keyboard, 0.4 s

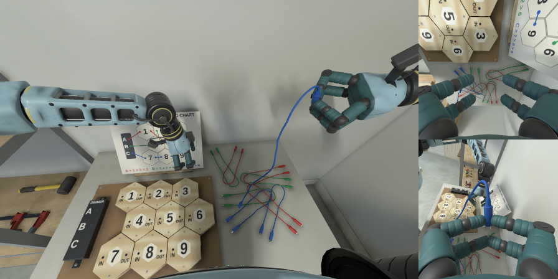R 211 179 258, -89 40 21, 7 -34 94, 5, tips 19 -10 107, 19 11 108, -19 5 107, -19 -5 107. L -71 418 284, 22 98 2, -9 0 100, 39, tips 19 28 112, 19 -28 112, -19 -28 112, -19 28 112. Base. Head -5 48. Camera 671, 0 74 67, 100 0 0

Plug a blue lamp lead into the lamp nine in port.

R> a24 r22 w5 j2 x5
